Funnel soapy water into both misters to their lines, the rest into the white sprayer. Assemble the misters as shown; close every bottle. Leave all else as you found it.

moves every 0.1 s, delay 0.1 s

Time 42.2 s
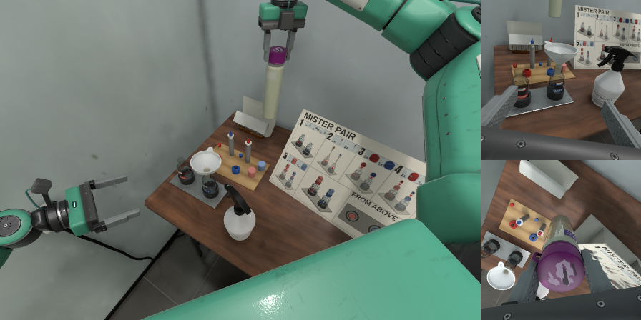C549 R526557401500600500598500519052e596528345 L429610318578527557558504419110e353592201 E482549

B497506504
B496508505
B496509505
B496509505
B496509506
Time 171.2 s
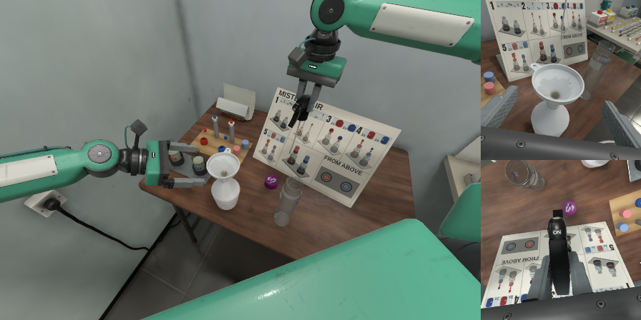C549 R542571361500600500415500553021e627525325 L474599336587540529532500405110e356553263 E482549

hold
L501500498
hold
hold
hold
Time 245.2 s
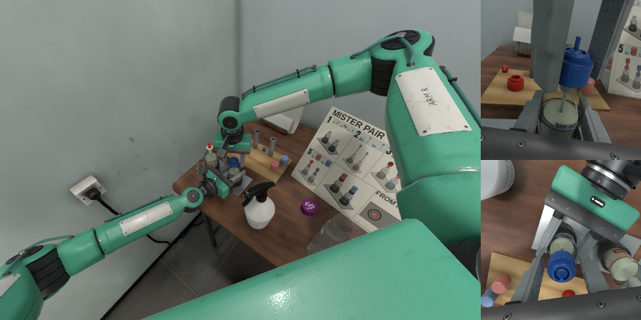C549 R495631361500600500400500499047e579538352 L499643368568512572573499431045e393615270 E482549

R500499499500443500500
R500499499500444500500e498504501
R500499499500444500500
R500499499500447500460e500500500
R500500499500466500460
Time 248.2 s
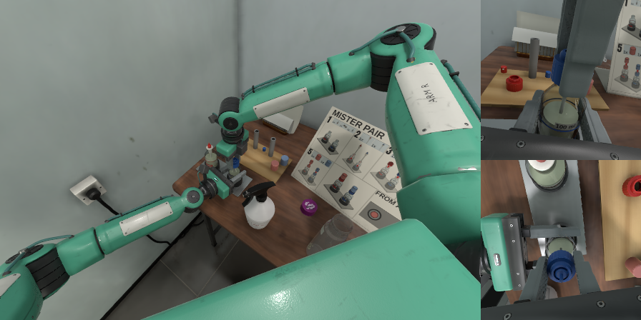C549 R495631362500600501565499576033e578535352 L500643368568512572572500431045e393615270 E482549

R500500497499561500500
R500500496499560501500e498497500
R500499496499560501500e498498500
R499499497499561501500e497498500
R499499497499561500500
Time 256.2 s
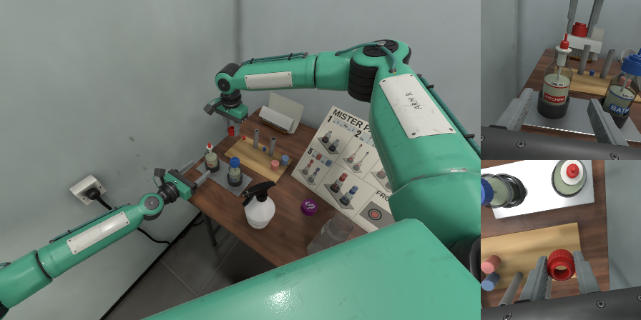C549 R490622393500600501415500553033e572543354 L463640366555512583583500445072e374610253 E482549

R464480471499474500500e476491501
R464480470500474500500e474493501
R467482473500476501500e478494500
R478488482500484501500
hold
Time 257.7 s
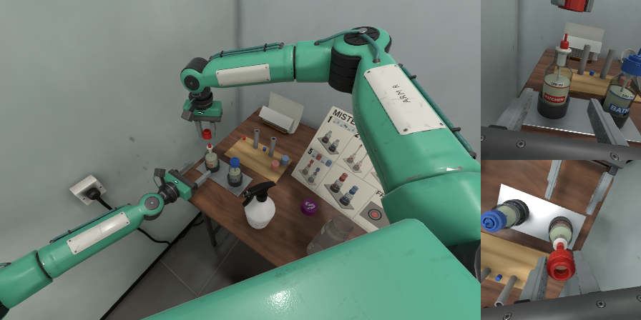C549 R472613378500600500400500507033e560538354 L464640366555512583583500445072e374611253 E482549

hold
hold
hold
hold
hold
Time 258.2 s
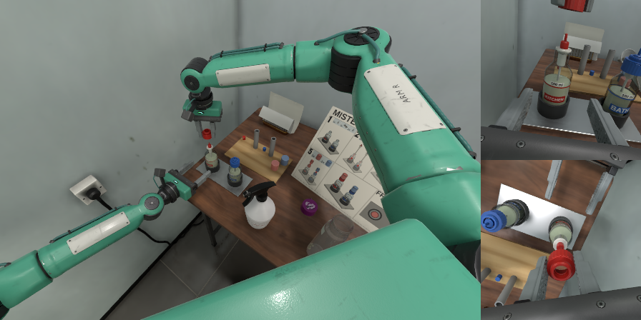C549 R472613378500600500400500507033e560538354 L464640366555512583583500445072e374611253 E482549

hold
hold
hold
hold
L506500510
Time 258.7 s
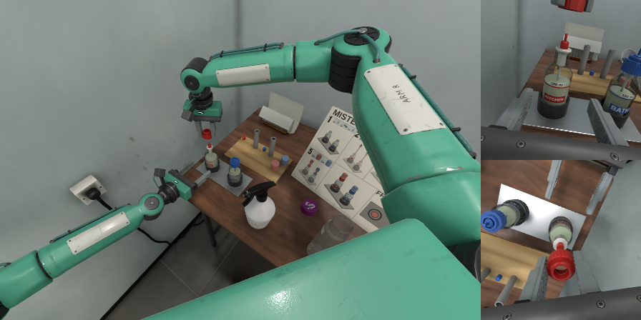C549 R472613378500600500400500507033e560538354 L464640366555512583583500445072e374611253 E482549

L512501521
L515502527
L516502526
L516502523
L516501521
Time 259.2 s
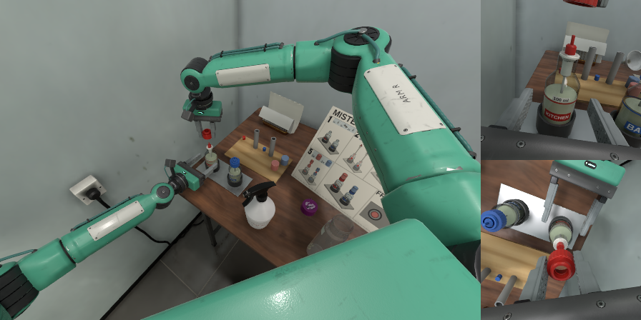C549 R472613378500600500400500507033e560538354 L469642377555512583583500444072e382614260 E482549

L514502518
L511501515
L507500509
L503499504
R500499499 L501499500
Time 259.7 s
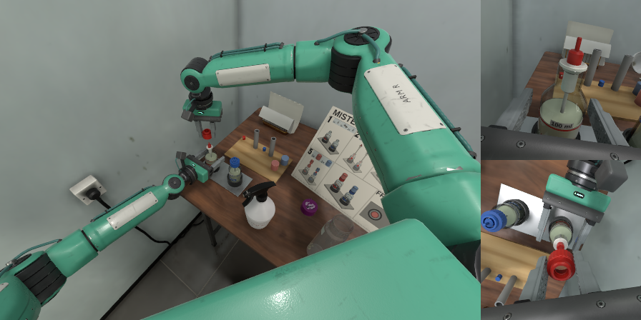C549 R472613378500600500400500507033e560538354 L475643385555512583583500445072e391617266 E482549

hold
hold
L500498499500500500460
L500498499500500500460
L500498499500500500460
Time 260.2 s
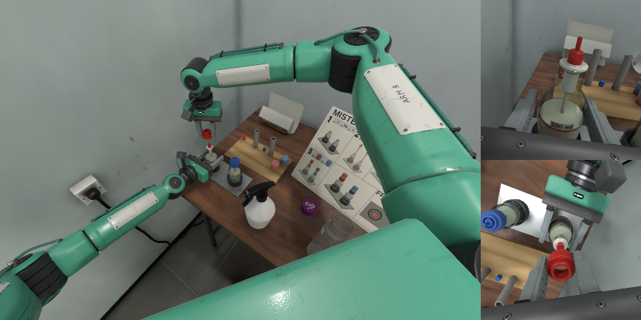C549 R472613378500600500400500507033e560538354 L475643386555513583583500445049e391617266 E482549

L501498499501500500490
L501498499501500500490
L501498498500500500490
hold
hold
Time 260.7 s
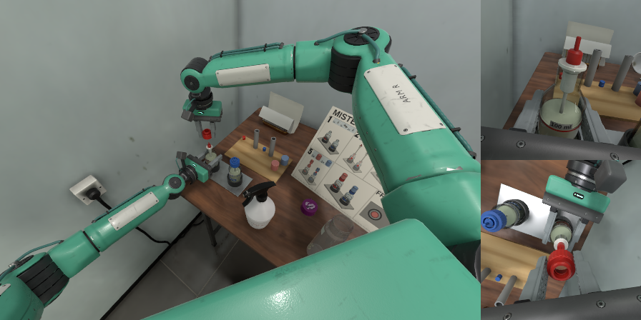C549 R472613378500600500400500507033e560538354 L475643386555512583583500445045e392618266 E482549

hold
hold
hold
hold
hold
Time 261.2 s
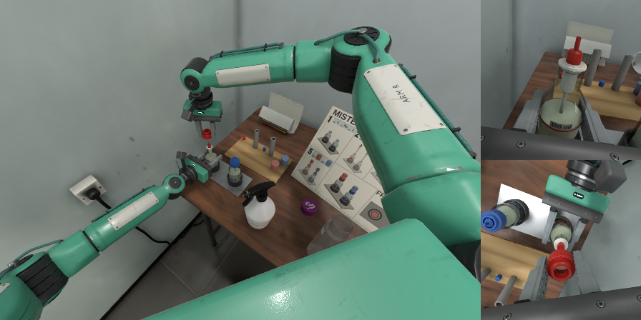C549 R472613378500600500400500507033e560538354 L475643385555512583583500445045e392617266 E482549

R500513499
R500527499
R501531499
R501524499
R501516498e494508501
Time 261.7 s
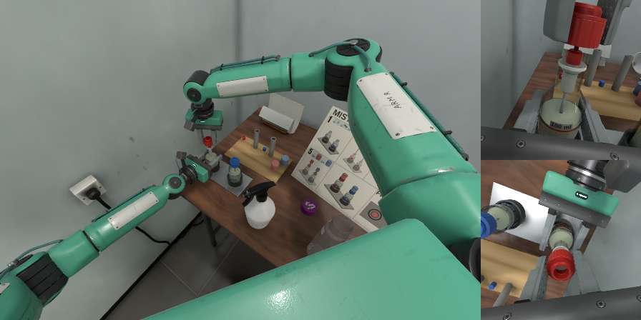C549 R472623378500600500400500508033e559543354 L475643385555512583583500445045e392617266 E482549

R500511499 Le503502500
R500508499
R500507499 L500499499
R500503499
hold
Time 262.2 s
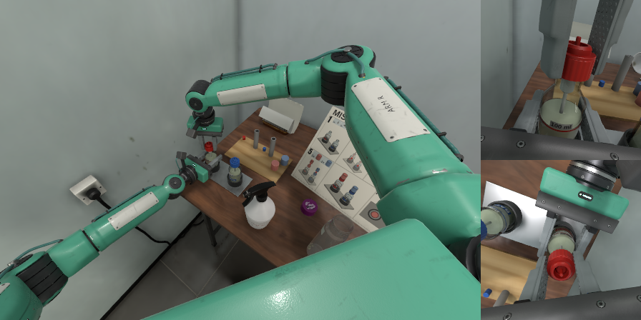C549 R472628378500600500400500508033e558546354 L475643386555512583583500445045e392617266 E482549

hold
hold
hold
R501499499500523500500
R501500499500546500500e496499500
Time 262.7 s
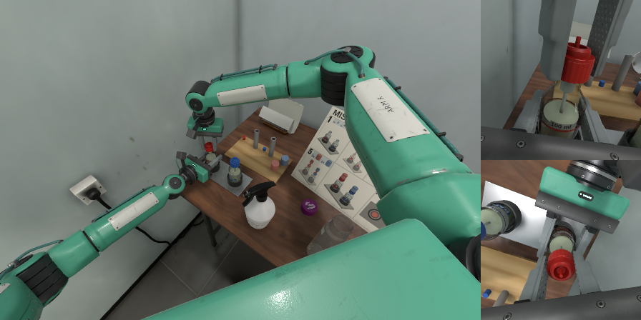C549 R472629378500600501401500510033e558546354 L475643385555512583583500445045e392617266 E482549

R501500499500556500500
R501500499500557500500e494497500
R501500499500557500500
R501500499500557500500e494497500
R502500499500557499500
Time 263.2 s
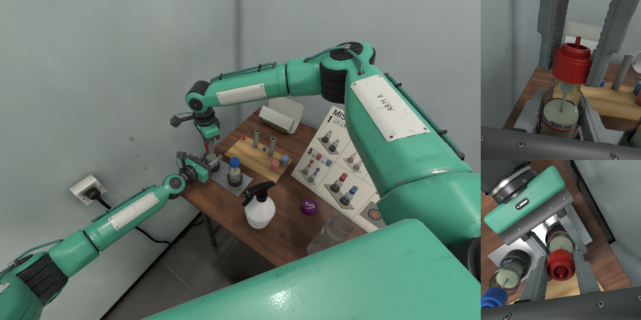C549 R472629378499600501456499590033e557544354 L475643385555512583583501444045e392617266 E482549

R502500498500557499500e494498500
R502500498500558500500e495497500
R501500498500557500500
R501500498499557499500e494496499
R501500498499557499500
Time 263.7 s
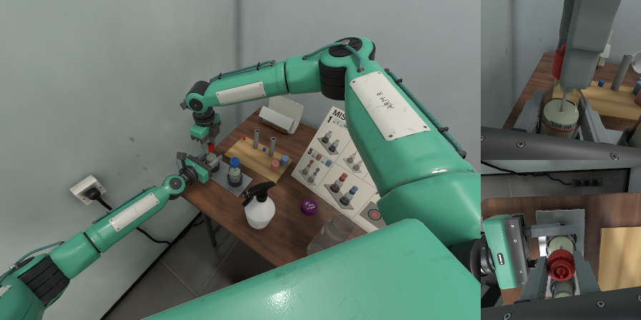C549 R472629379500600501555500584033e556542354 L475643385555512583583501444045e392618265 E482549

R501500497500557500500e494497500
R501500497500557500500
R501500497499558500500e494494499
R501500497499558500500
R500500497499558499500
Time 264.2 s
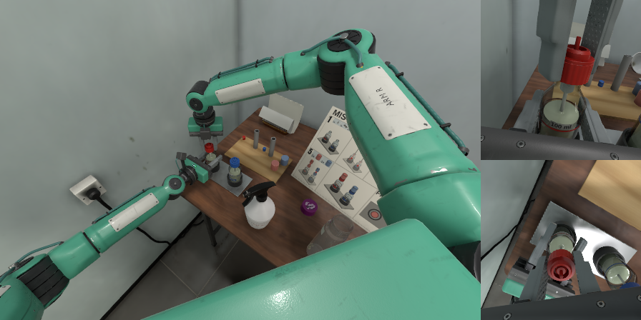C549 R472629379499600500600501496033e555539354 L475643385555512583583500444045e392618265 E482549

R500500497499558499500e493496499
R500500497500557500500
R500500497500557500500e493492498
R500500497499557500500
R500500498499554500514
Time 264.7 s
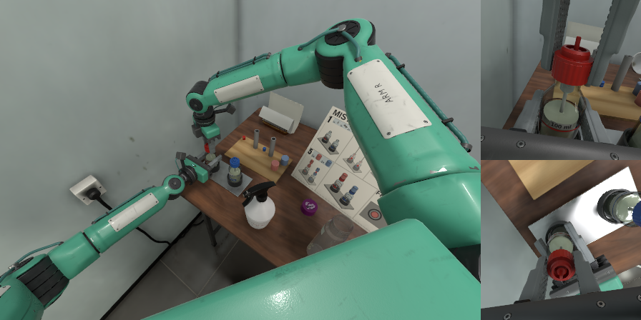C549 R472629379500600500548500412033e553535353 L475643385555512583583500445045e392618265 E482549

R500500498500534500500e494497499
R500499498500513500500
hold
R500499499500496500500
R500499499500478500500
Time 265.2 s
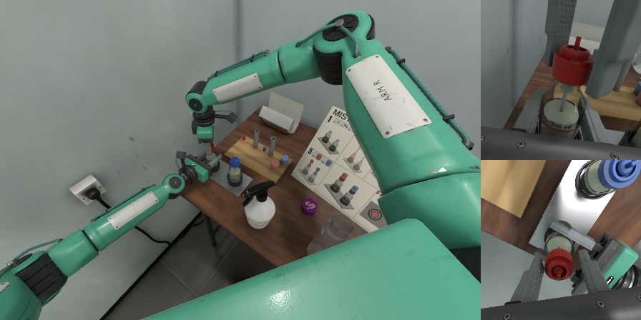C549 R472629378500600500508500400047e551532352 L475643386555512583583500445045e391617266 E482549

R501499499500459500500e502509502
R501499499500449500500
R500499499500447500500e500511502
R500500499500446500500
R501499499500447500500e502508501
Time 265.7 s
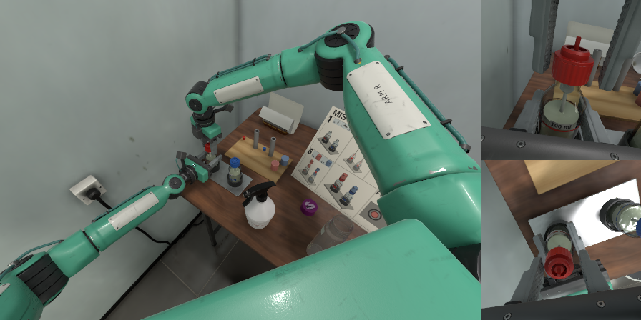C549 R472629378500600500576500435047e553536353 L475643386555512583583500445045e392617266 E482549

R501499499500447500500
R500499499500447500500
R501500499500446499500e499509501
R500499499500447500500
R500499499500446500500e499507501
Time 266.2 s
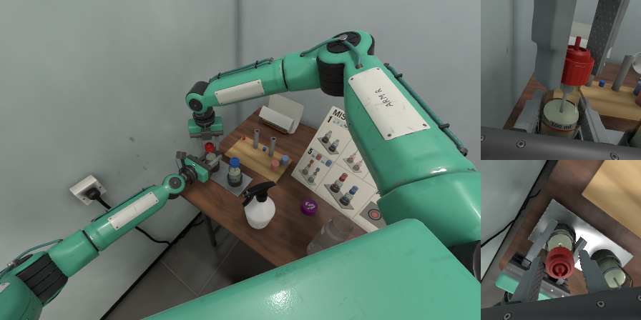C549 R472629378500600500597500525047e555540354 L475643386555512583583500445045e392617266 E482549

R501499499500447500500 Le503502500
R501499499500447500500
R500500499500446500500e501507500
R500499499500446500500
R500499499500446500500e500505500
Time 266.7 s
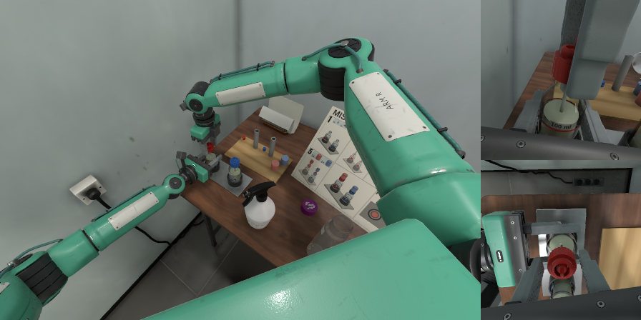C549 R472629378500600500534500594047e556543354 L475643386555512583583500445045e391617266 E482549

R501499499500447500500
R500499499500447500500e500505500
R500499499500447500500
R500499499501447500500e500504500
R501499499501446500500
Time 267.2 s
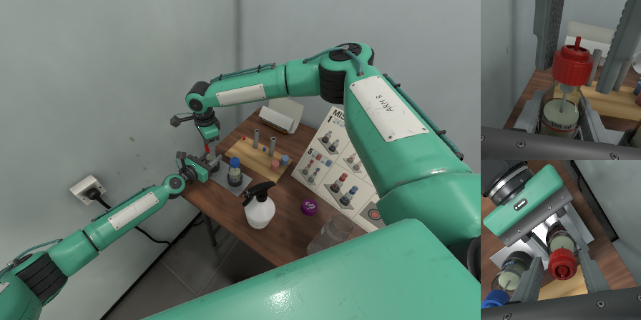C549 R472629378500600500442500581047e557545354 L475643386555512583583500445045e391617266 E482549

R500499499500447500500e499504500
R500499499500447500500
R500499499500446500500
R501499498500447500500e500504500
R500499499500451500460
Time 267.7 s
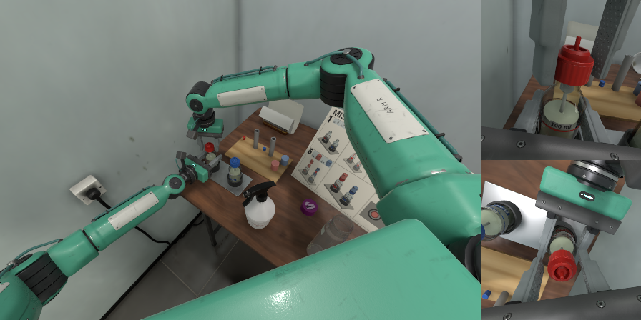C549 R472629378500600500400500499047e558547354 L475643386555512583583500445045e391617266 E482549

R500499499500468500460
R500499499500487500460
hold
hold
R501499499500501500460
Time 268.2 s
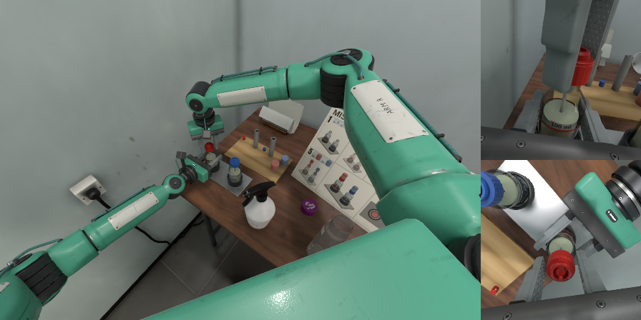C549 R472629378500600500408500461033e558548354 L475643386555512583583500445045e391617266 E482549

hold
R500499499500500500500
hold
hold
hold
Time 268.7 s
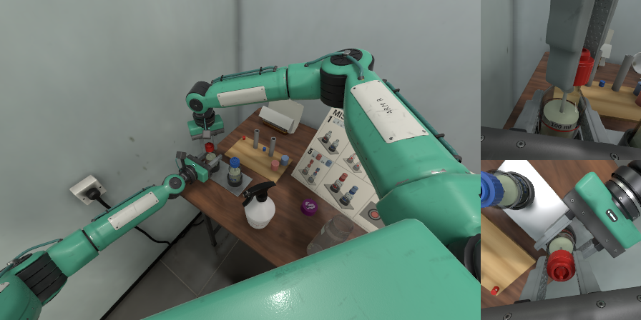C549 R472629378500600500408500462033e558548354 L475643386555512583583500445045e391617267 E482549

hold
R500500499500523500500e496499500
R500500499500547500500
R500500499500557500500e496498500
R501500499500558500500
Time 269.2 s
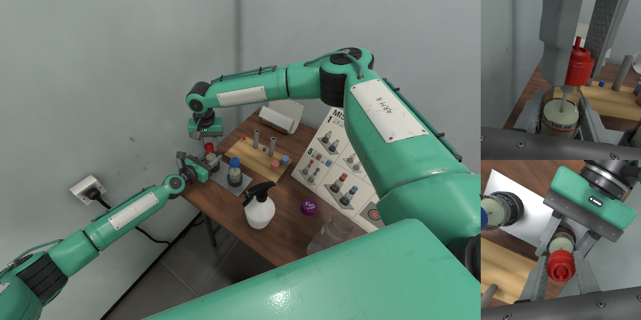C549 R472629378500600500400500503033e558547354 L475643386555512583583500444045e392617266 E482549

R501500499500557500500
R502500499500558499500e495499500
R502500499500558499500
R502500499500557499500e494497500
R502500499500558499500
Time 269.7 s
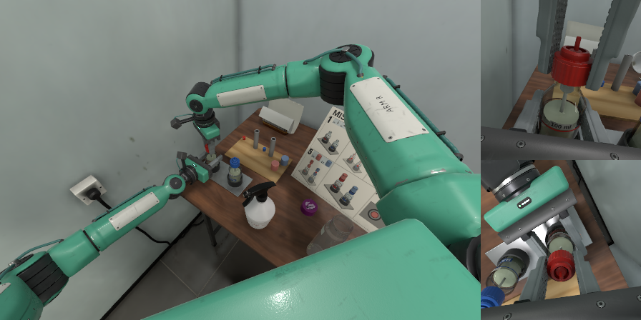C549 R471630378499600501452499588033e557546354 L475643385555512582583500444045e392617266 E482549

R502500498500559499500e493497500
R502500498499558499500e495495499
R502500498499558500500
R502500498499558500500e494497500
R501500497499559500500
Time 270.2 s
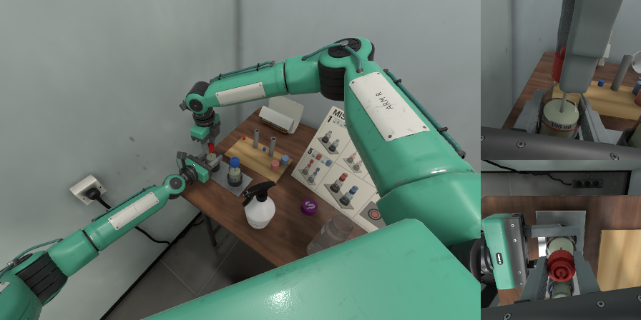C549 R472629379500600501552500585033e556543354 L475643385555512582583500444045e391617267 E482549

R501500497499558499500
R501499497499557499500e495496499
R501499497499558500500
R501499497500559500500e495494499
R500499496500557500500
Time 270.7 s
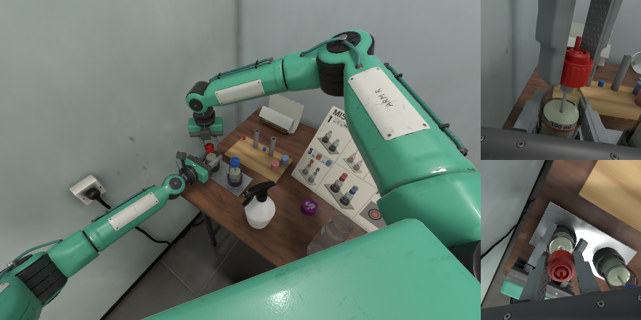C549 R472630379500600500600500497033e555540354 L475643385555512582583500444045e392617266 E482549

R500499496499557500500e493494499
R500499497499558500500e493494499
R500499497499559500500
R500499497500558500500e493495499
R500499497500554500514
